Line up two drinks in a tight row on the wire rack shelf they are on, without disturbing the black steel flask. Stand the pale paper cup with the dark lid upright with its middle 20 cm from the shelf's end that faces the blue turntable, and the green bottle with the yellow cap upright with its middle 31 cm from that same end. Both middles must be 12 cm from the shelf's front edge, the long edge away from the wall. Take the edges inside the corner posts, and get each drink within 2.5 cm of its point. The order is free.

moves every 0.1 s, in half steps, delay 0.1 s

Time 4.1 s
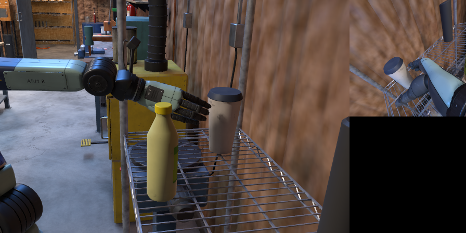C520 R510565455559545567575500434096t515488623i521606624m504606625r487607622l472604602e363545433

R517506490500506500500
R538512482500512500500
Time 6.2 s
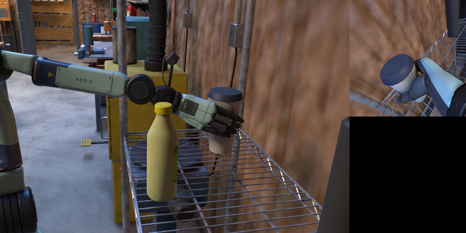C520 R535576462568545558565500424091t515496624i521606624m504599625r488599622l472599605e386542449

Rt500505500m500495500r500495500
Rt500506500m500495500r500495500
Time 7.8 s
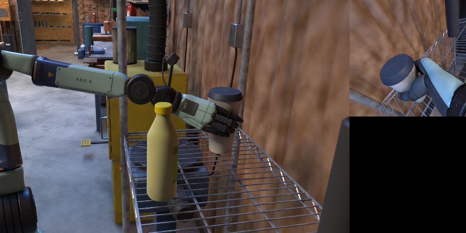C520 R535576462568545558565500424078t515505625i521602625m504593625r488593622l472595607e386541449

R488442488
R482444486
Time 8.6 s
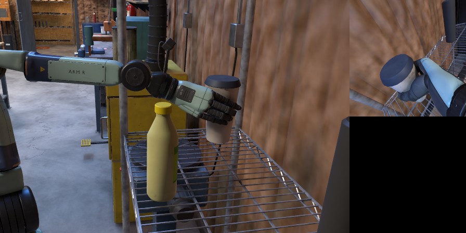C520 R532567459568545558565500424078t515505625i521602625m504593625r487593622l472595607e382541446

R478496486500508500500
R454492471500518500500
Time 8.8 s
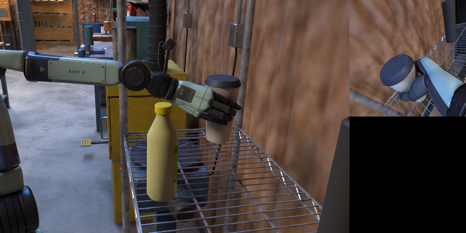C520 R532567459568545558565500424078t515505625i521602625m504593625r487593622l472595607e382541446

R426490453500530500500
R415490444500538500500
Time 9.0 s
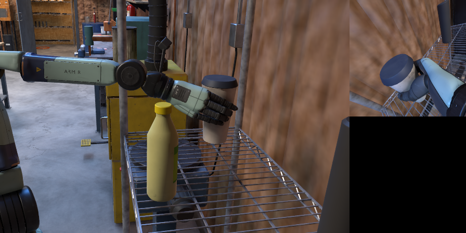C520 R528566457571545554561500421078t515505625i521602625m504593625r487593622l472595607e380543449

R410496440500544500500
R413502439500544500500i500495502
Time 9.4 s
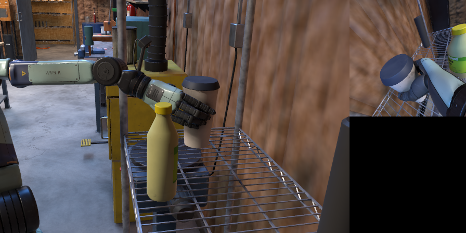C520 R515566447581545537542500409078t515505625i521603625m504593625r487593622l472595607e367554465

R453534462500528500500
R468548473500524500500
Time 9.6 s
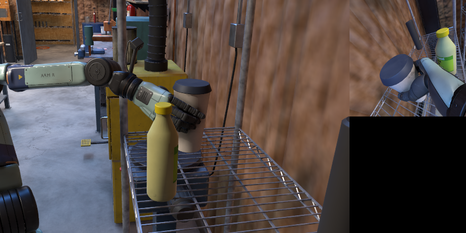C520 R510567443584545530533500406078t515505625i521602625m504593625r487592622l472595607e364560472

R482554486
R492548492
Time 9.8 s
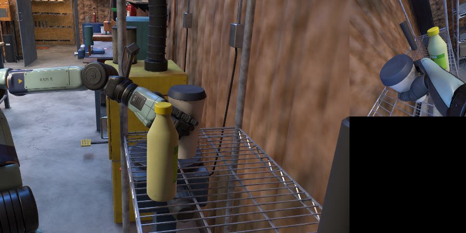C520 R508571440586545524527500404078t515505625i521602625m504593625r487592622l472595607e363564477

R496534498
hold
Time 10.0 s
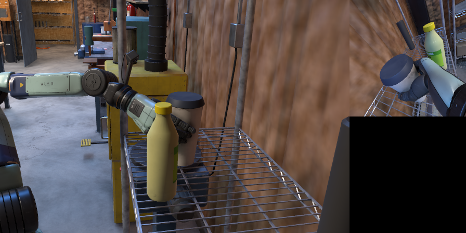C520 R507575440587545523525500403078t515505625i521602625m504593625r487592622l472595607e363567480

hold
hold
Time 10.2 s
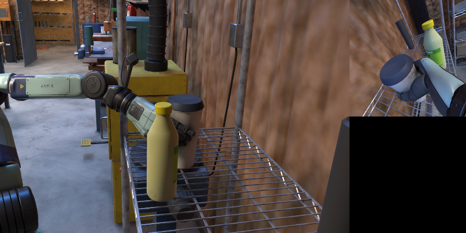C520 R507576440587545522525500403078t516505625i521602625m504593625r488592622l472595607e363567480

hold
Rt500510500i500498501m500496500
Rt499500500i500501500m499500500
Rt500498500i500502499m500502500r500502500l500502499
Rt500496500m500504500r500505500l500504498
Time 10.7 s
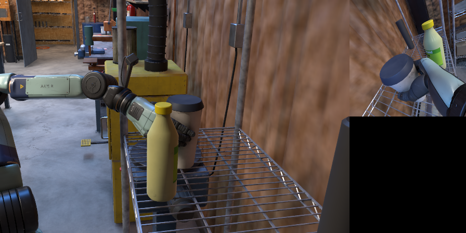C520 R507576440587545522525500403079t516504625i521603625m504593625r488592622l472595607e362567480

Rt500490500m500508500r500509500l500509496
Rt500489499i500503499r500508500l500506497
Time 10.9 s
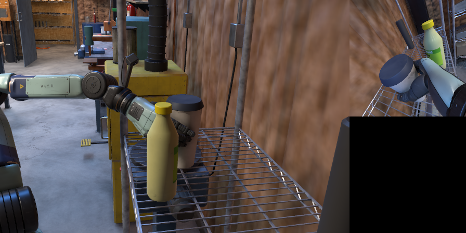C520 R507576440587545522525500403083t516501625i521602625m504595626r487595622l472597606e362567480

Rt500493499i500505498
Rt500499500i500506498l500499500
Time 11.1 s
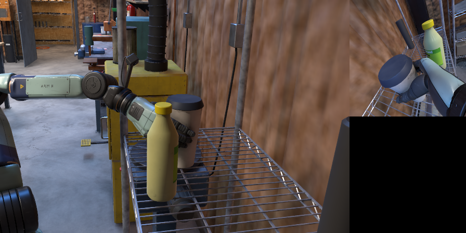C520 R507576440587545522525500403093t515493625i521602626m504601626r487601622l472602603e362567480

Ri500505498l500499501
Ri500505498l500499501
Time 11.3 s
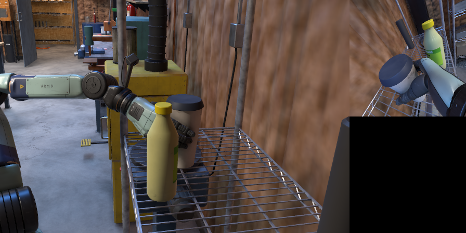C520 R507576440587545523525500403096t515491624i521604625m504602625r487602622l472602603e362567480

Rl500499501
hold
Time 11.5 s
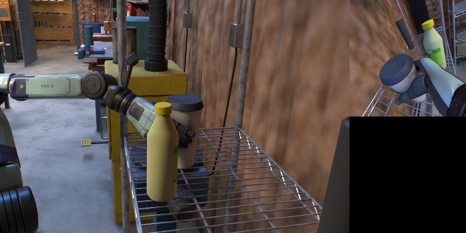C520 R507576440587545523525500403096t515492624i521606624m504602625r487602622l472602604e362567480

hold
R479494493i501503499
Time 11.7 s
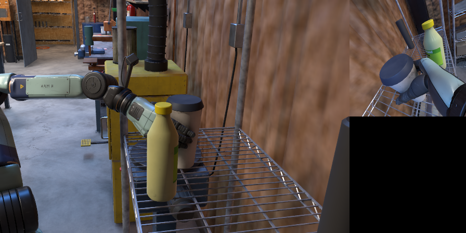C520 R507576440587545523525500403096t515492624i521606624m504602625r487602622l472601604e362567480

R455486487l500501500
R425476481i500501500
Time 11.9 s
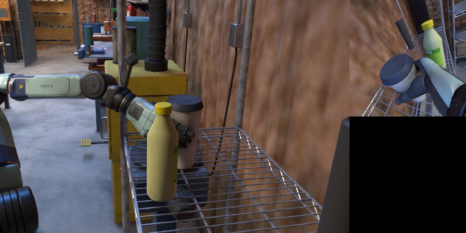C520 R506576440587545523525500403096t515492624i521607624m504602625r487602622l472601604e362567480

R407468478i500498501
R394458478499500502500
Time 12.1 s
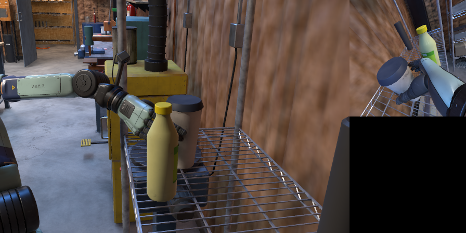C520 R500574438587545523525500403096t515492624i521608623m504602625r487602622l472600605e358569479

R388448482498500504500i500496502
R395442492496498509500i500495502
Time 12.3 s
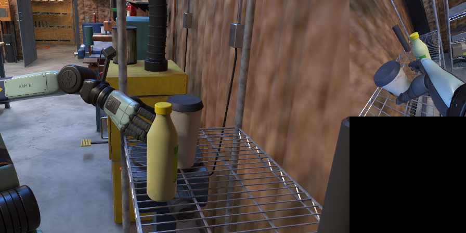C520 R492571436586545523525500403096t515492624i521606624m504602625r487602622l472600605e351572477

R408442497496498514500
R427448493496498515500
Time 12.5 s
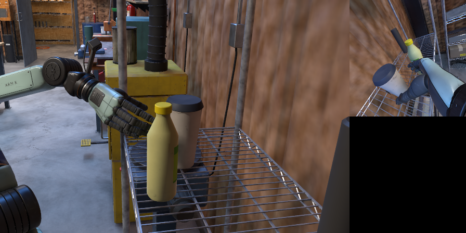C520 R483566436585547523526500403095t515492624i521603625m504602625r487602622l472600605e344576475

R442456482496498515500
R456466461495498517500
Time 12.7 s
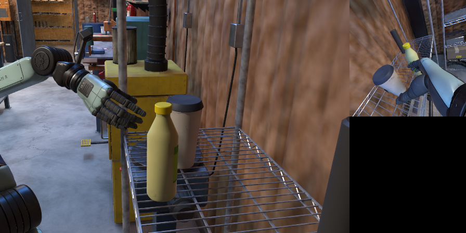C520 R478563436584550523526500404094t515492624i521602626m504602625r487602622l472600605e341578472

R466476442494498519500
R473488415492496523500
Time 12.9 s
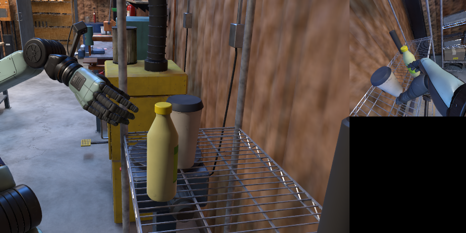C520 R473560432581555522527500404094t515492624i521601626m504602625r487602622l472600605e340577470

R480496394492494525500
R486504374490490528500
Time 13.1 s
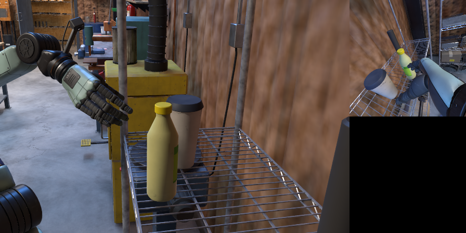C520 R471559426577560522528499404094t515492624i521601626m504602625r487602622l472600605e340574467

R492510366491488531500
R498516368490488528500
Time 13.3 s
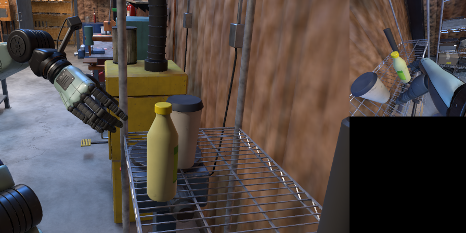C520 R470559416571566523531499405094t515492624i521601626m504602625r487602622l472600605e341570462

R504520380492490525500
R508520399494494519500
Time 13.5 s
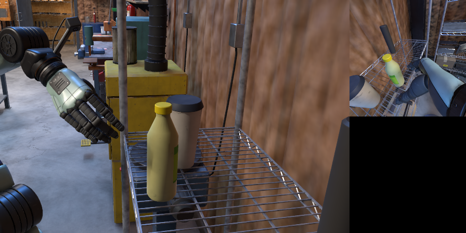C520 R469561405565572524534500406094t515492624i521601626m504602625r487602622l472600605e343564456

R511518420494496513500
R509514449497498507500
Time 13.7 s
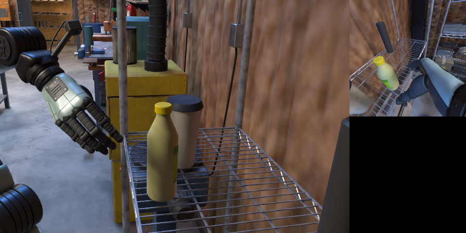C520 R470562397560576524536500407094t515492624i521601626m504602625r487602622l472600605e345560451

R505508474
hold
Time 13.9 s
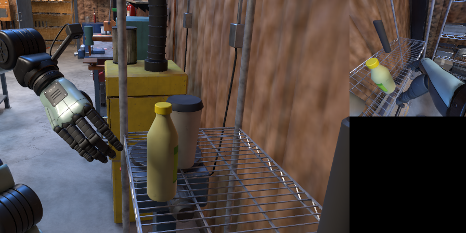C520 R470564393559578523537500407094t515492624i521601626m504602625r487602622l472600605e348557449

hold
hold
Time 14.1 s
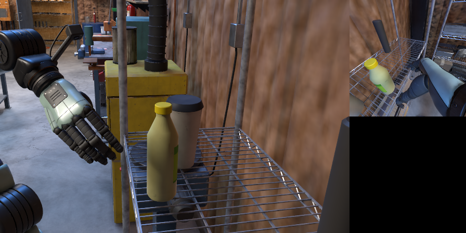C520 R470564393559578523537500407094t515492624i521601626m504602625r487602622l472600605e348557449

R524512510t500504500i500496500m500495500r500495500l500497501
R550526521
R580540532t499504500i500497500r500496500
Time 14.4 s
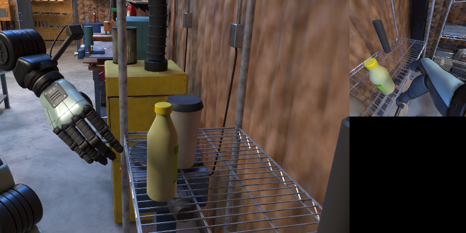C520 R471564393559578523537500407091t516493625i521600626m504600625r487601622l472599605e348557449

R593546538t500504501
R595544538t499500500i500501500
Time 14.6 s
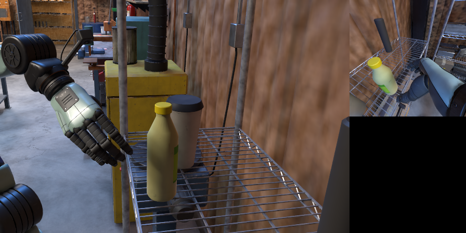C520 R476567395559578523537500407085t515497625i521597626m504597625r487598622l473594607e351555448

R587538535t500506501i500498500m500498500
R571530528t500513501i500494501m500496500
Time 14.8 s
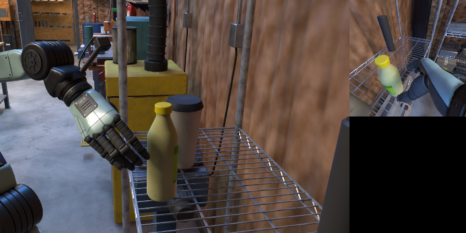C520 R484570398558578523537500407084t515498625i521597626m504597625r488597622l473594607e355552448

R553522523t501518501i500491501m500495500
R533514514t500494499i500502499m500501500
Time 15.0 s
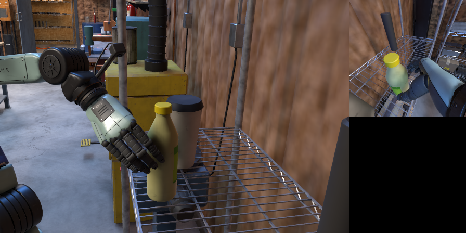C520 R490573401558578523537500407076t515504626i521595626m504595625r488597622l473594607e359550447

Rt500487498
Rt500486498
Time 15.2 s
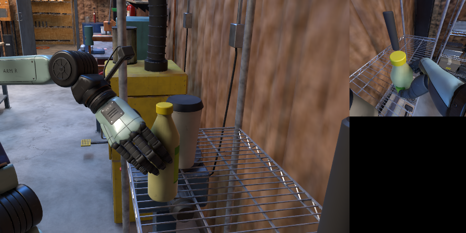C520 R494575402559578523537500407068t515509626i521591626m504593625r488597622l473594607e361549447

Rt500495499
Rt500499500
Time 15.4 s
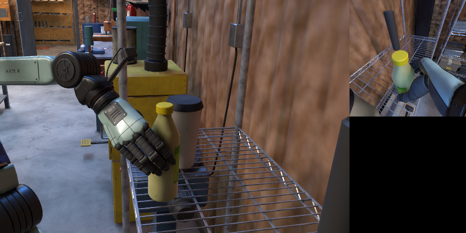C520 R495575402559578523537500407083t515498625i521596625m504596625r488597622l473594607e362548446

hold
Rt500512500i500487500m500488500r500488500l499487502
hold
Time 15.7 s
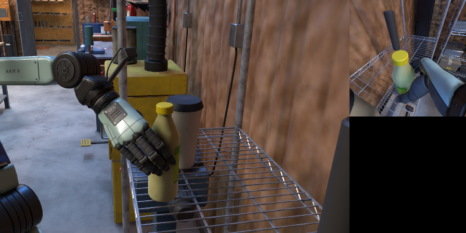C520 R495575402559578523537500407084t515497624i521596625m504596625r488597622l473594607e362548446

Rt500511500i500488500m500488500r500489500l500488501
Rt500511500i500488500m500488500r500488500l500490499
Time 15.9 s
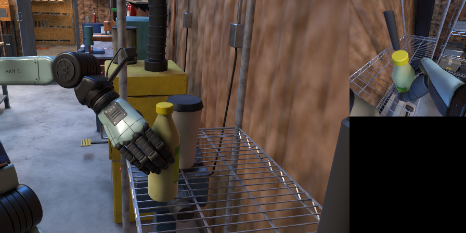C520 R495575402559578523537500407065t515506625i521586625m504586626r488588622l472583610e362548446

Rt500510500i500501500m500495500r500488500l500492500
Rt500504500i500499500m500500499r500496500l500503500
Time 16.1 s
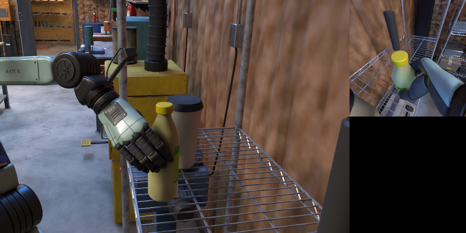C520 R495575402559578523537500407059t515509625i521584625m504583626r488584622l472579610e362548446

Rt501516498i499492499m501498498
Rt502525496i499485498m501493498
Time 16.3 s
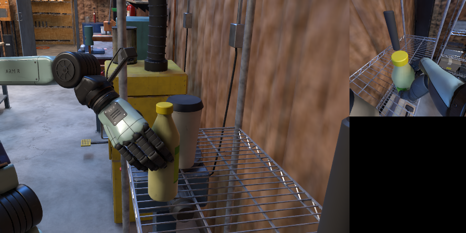C520 R494575402559578523537500407058t515510625i521584626m503582626r488575622l472575610e362548446

Rt502527495i499484498m501492498
Rt502529495i500481498m500489499r500498500l500497500
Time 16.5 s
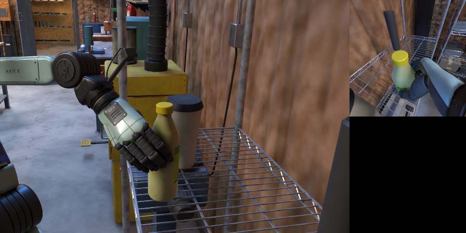C520 R494575402559578523537500407056t515512624i521583625m504582625r487577622l472580609e362548446

hold
Rr500498500
Rt502529494
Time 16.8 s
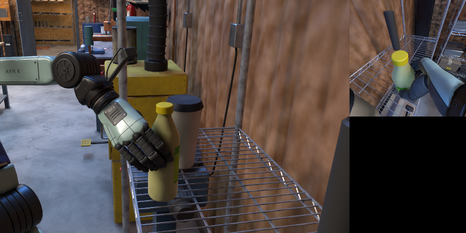C520 R494575402559578523537500407055t515512624i522583625m504582626r488575622l472577609e362548446

hold
R500496500
R496476498
R493456497
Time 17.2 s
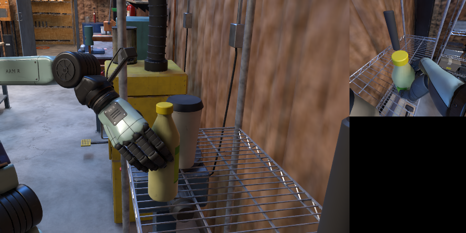C520 R494575402559578523537500407055t515512624i522583626m504582626r488575622l472577609e362548446

R483440493
R477442492
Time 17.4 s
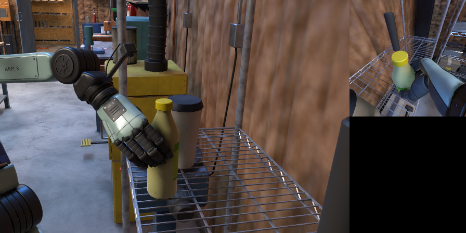C520 R494572402558578523537500407055t514512624i522583626m503582626r488575622l472577609e362548446

R480458491
R487476494
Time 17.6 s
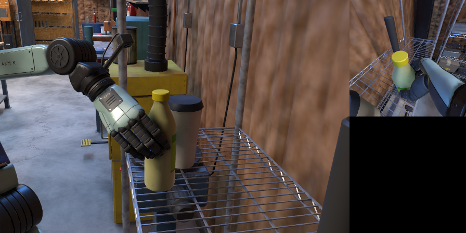C520 R492567401559578523537500407055t514512624i522583626m503582626r488575622l472577609e361548446

hold
hold
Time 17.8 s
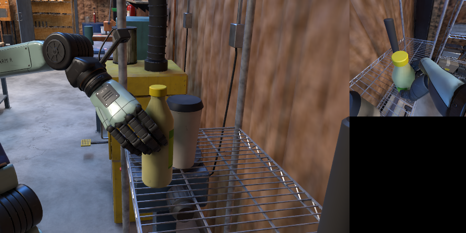C520 R491565401559578523537500407055t514512624i522583626m503582626r488575622l472577609e361549446

Rt505528494i499481497m501489497
hold
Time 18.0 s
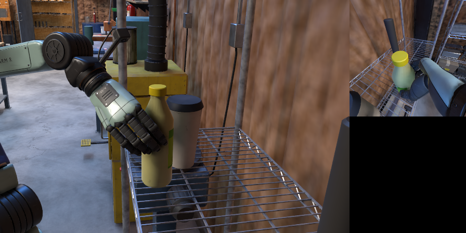C520 R491565401559578523537500407055t514512624i522583626m503582626r488575622l472577609e361549446

R509496499500496500500
R526494500500488500500
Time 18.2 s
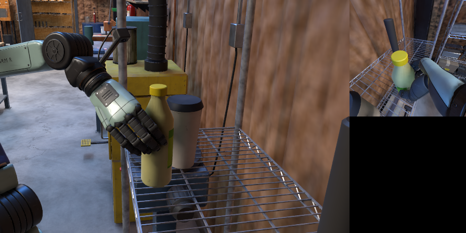C520 R491565401559578523537500407055t515512624i521583625m504581625r488575622l472577609e361549446

R546490500500480500500
R559488504500472500500
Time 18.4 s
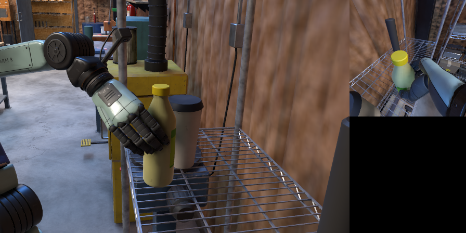C520 R493565401558578525540500408055t515512624i521583625m504581625r488575622l472577609e361548445

R565490511500466500500
R565494521500462500500
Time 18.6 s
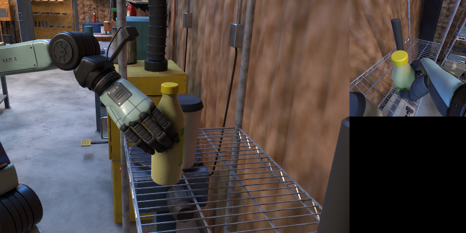C520 R498564401555578529547500412055t515512624i521583625m504581625r488575622l472577609e364546441

R560498532501460498500
R555502539501462498500
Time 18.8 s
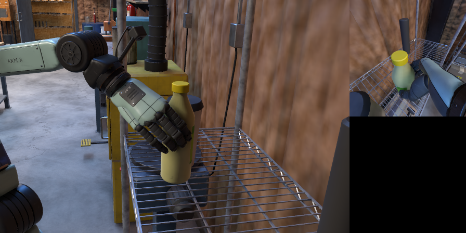C520 R503564403552578535556500417055t515512624i521583625m504581625r488575622l472577609e368543436

R545510537501466498500
R535518530500470500500
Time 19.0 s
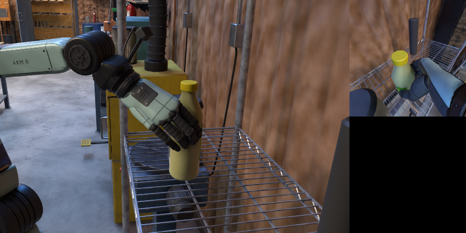C520 R507564407548578540564500423055t515512624i521583625m504581625r488575622l472577609e371542433

R525530524500474500500
R515542515500476500500
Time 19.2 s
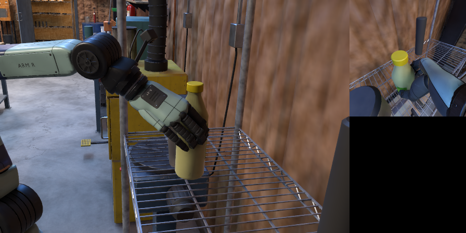C520 R510566409545578544570500429055t515512624i521583625m504581625r488575622l472577609e373541430

R509548508501482498500
R504544502501488498500
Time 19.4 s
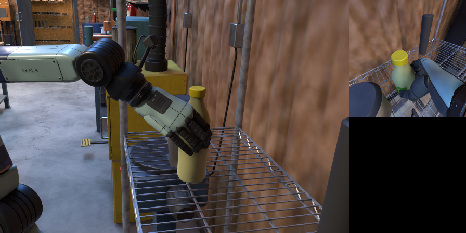C520 R511569410542578546574500433055t515512624i521583625m504581625r488575622l472577609e375540428

R500532500
R500518500
